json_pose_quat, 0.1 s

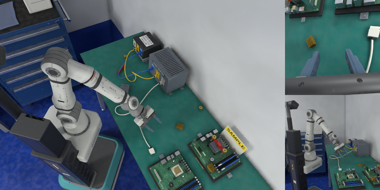R 112 -474 114, -1 -64 -77, -78 48 -39, 52. Base. Camera -368 -507 1142, 53 12 -84, 25 -97 2
{"arm": {"position": [0.112, -0.474, 0.114], "rotation": [0.150, 0.408, -0.848, 0.303], "gripper": 0.052}, "base": [0.000, 0.000, 0.000]}

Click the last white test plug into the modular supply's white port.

{"arm": {"position": [0.066, -0.477, 0.093], "rotation": [0.244, 0.365, -0.873, 0.215]}}
